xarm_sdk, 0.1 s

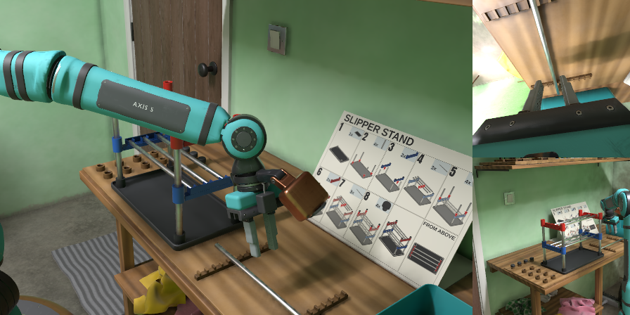R 689 -301 118, 12 -32 -94, 93 37 0, 34. Base. Camera 428 -1048 671, 23 88 -41, 97 -25 2
arm.set_servo_cartesian([688.9, -301.1, 118.4, -180.0, 19.9, 111.6])
arm.set_gripper_position(261)
base.move(0.0, 0.0, 0.0)

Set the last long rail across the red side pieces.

arm.set_servo_cartesian([688.9, -301.3, 112.0, -179.9, 19.9, 111.6])
